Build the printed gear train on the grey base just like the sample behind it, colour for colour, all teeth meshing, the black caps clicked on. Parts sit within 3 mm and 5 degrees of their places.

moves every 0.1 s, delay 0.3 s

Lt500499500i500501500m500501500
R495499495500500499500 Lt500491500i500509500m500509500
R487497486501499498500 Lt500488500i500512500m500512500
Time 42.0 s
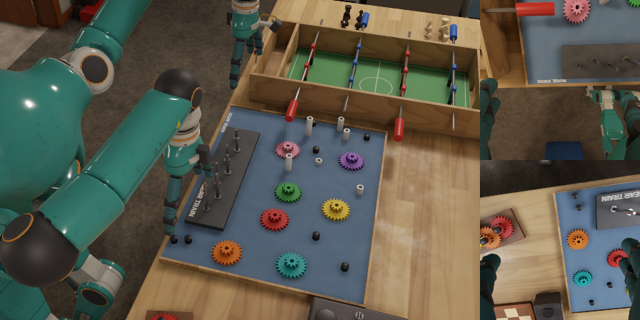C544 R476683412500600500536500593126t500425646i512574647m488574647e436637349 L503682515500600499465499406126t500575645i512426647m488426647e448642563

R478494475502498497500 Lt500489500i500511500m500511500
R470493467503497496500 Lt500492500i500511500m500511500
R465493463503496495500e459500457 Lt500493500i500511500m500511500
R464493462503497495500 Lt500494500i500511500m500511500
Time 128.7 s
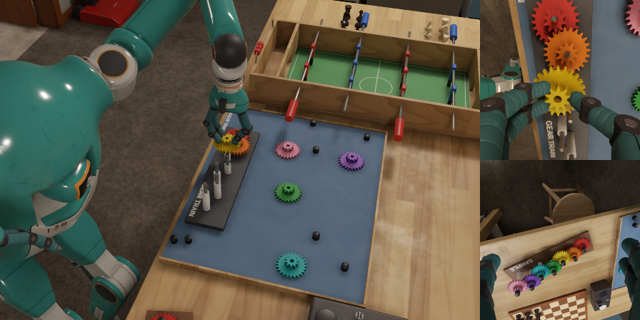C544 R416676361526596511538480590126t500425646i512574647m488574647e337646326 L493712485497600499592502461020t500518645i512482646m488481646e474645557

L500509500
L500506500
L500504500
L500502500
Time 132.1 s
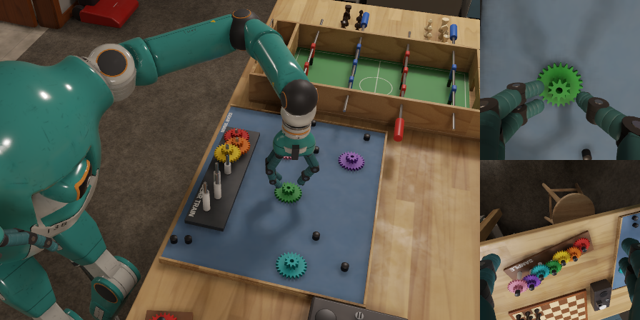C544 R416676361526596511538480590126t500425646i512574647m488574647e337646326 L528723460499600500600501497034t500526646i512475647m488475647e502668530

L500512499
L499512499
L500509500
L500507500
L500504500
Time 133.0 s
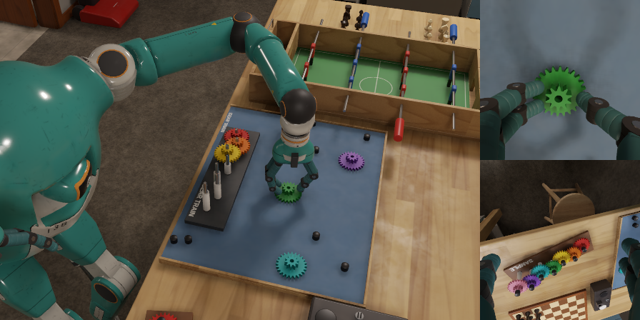C544 R416676361526596511538480590126t500425646i512574647m488574647e337646326 L528729460499600500600501497034t500526646i512475647m488475647e502670531

Lt500495500i500505500m500505500
Lt500495500i500505500m500505500
Lt500495500i500505500m500505500
Lt500497500i500505500m500505500
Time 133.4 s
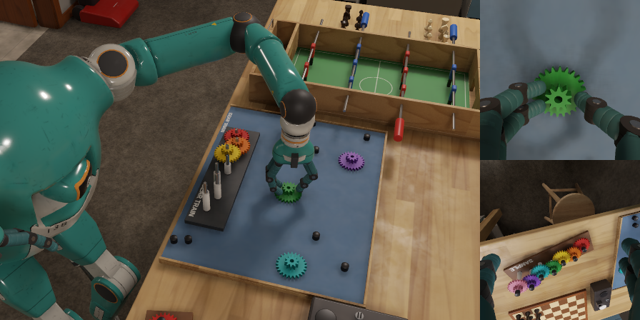C544 R416676361526596511538480590126t500425646i512574647m488574647e337646326 L528729460499600500600501497028t500523646i512478647m488478647e502670531

Lt500500499i500506500m500500499
Lt500500499i500506499m500500499
Lt500495499i500503499m500503499
Lt500491497i500503498m500505499
Lt500492498i500501498m500504499
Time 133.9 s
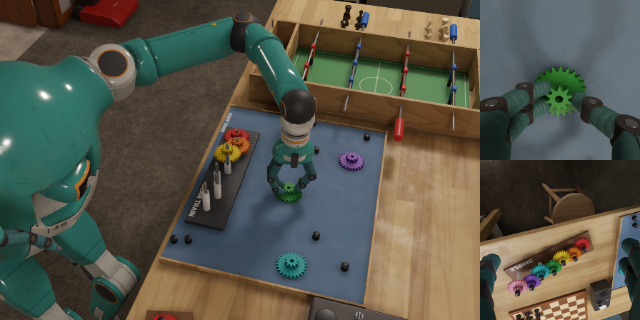C544 R416676361526596511538480590126t500425646i512574647m488574647e337646326 L528729460499600500600501497021t500521646i512483647m488482647e502670531

L500499500t500494498i500503498
Li500504499
L500499500m500504499
L498494501
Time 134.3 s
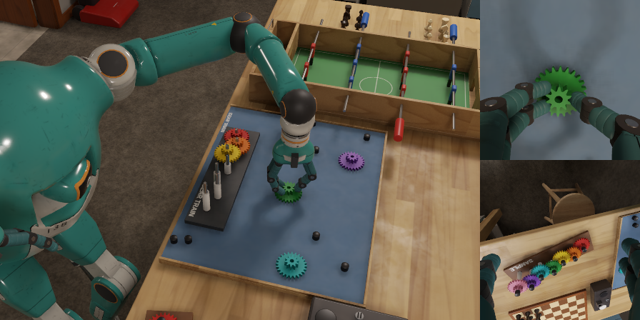C544 R416676361526596511538480590126t500425646i512574647m488574647e337646326 L528729460499600500600501497020t500519645i512482647m488483646e502670531

L494484502
L486475505500502500500
L474470510500504500500i500505498
L464469514500504500500m500505499
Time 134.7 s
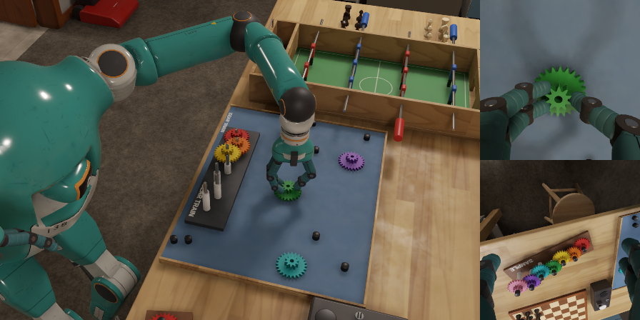C544 R416676361526596511538480590126t500425646i512574647m488574647e337646326 L528727461499600500600501497020t500519645i512482647m488482647e502669531

L460470515500505500500t500494498
L458473516500505501500t500493498
L457478516500505501500
L461486515500505501500
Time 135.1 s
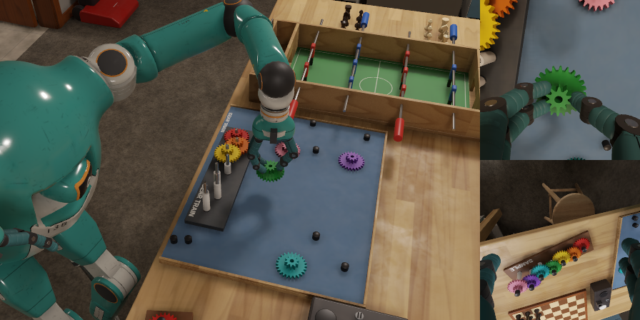C544 R416676361526596511538480590126t500425646i512574647m488574647e337646326 L515714465500600500600500492019t500519645i512483647m488483647e498663537

L469495512500504501500
L479503508500503501500
L488506504
L494505501
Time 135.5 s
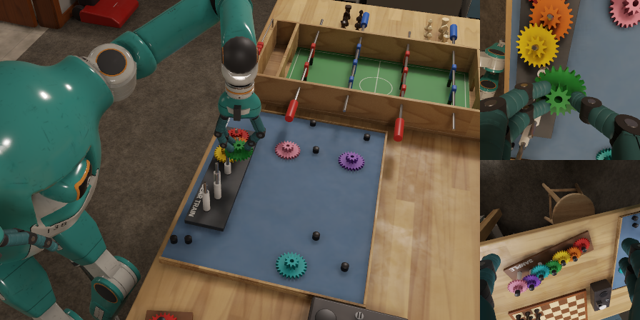C544 R416676361526596511538480590126t500425646i512574647m488574647e337646326 L498705472500600499599500484019t500519646i512483647m488482647e490654546

hold
hold
hold
L501503501498501502500
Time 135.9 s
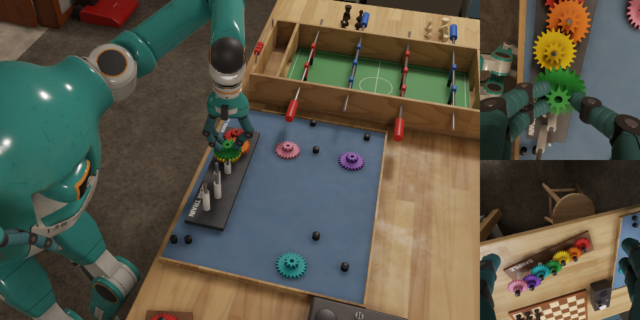C544 R416676361526596511538480590126t500425646i512574647m488574647e337646326 L493707474499600499598501483019t500519646i512483647m488482647e487652549

L501507501497501503500
L500508500
L500509500
L500513500
L500517500
